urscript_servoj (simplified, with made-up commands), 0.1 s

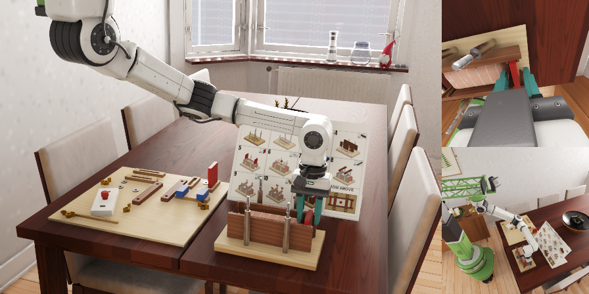R joints 2 59 86 72 -59 -84 -90, 710 -368 105, 0 0 -100, 28 -96 0, 34. Torso joints 520. Base. Camera -343 -820 694, 77 54 -33, 58 -82 2
servoj([0.0278, 1.0327, 1.4993, 1.2484, -1.0342, -1.4648, -1.5688])
rq_move(163)
set_torso([0.520])
set_base([0.000, 0.000, 0.0000])

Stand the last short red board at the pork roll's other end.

servoj([0.0213, 1.0443, 1.4909, 1.2741, -1.0409, -1.4882, -1.5794])
